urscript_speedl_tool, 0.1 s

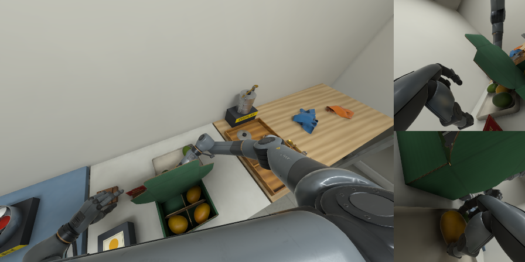R -89 726 301, -55 83 -6, -40 -33 -85, 40, tips 16 9 124, 27 86 125, 6 44 70, -13 40 61. L -334 595 125, 38 65 66, -40 76 -52, 45, tips 17 -4 124, 27 -88 125, 6 -44 75, -13 -40 66. Base. Camera 769, 0 77 63, 100 0 0

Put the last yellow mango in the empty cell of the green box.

speedl(in_tool([-0.011, 0.008, -0.019, 0.00, 0.00, 0.00]), a=5) # right
rq_move(189) # right
set_thumb([0.000, 0.000, 0.000]) # right
set_index([0.000, 0.000, 0.000]) # right
set_middle([0.000, 0.000, 0.000]) # right
set_ring([0.000, 0.000, 0.000]) # right
speedl(in_tool([0.000, 0.000, 0.000, 0.00, 0.00, 0.00]), a=5) # left
rq_move(134) # left
set_thumb([0.000, 0.000, 0.000]) # left
set_index([0.000, 0.000, 0.000]) # left
set_middle([0.000, 0.000, 0.000]) # left
set_ring([0.000, 0.000, 0.000]) # left
set_base([0.000, 0.000, 0.00])
